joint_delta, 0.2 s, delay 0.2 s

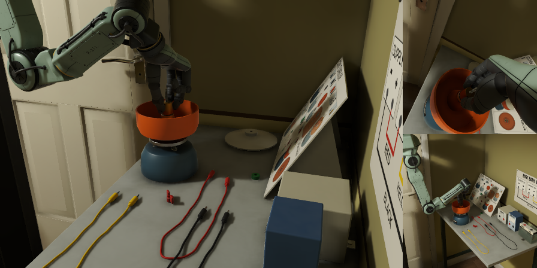R joints 5 7 114 39 -110 -64, 488 88 189, 0 0 -100, 24 97 0, 21, tips 19 33 149, 31 73 150, 8 74 150, -14 48 79. Torso joints 758. Base. Camera 900 -730 485, -34 86 -38, 93 36 -1

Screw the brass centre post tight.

R453400619328673823483t501512497i499494498m499496498r500500494 B500500500
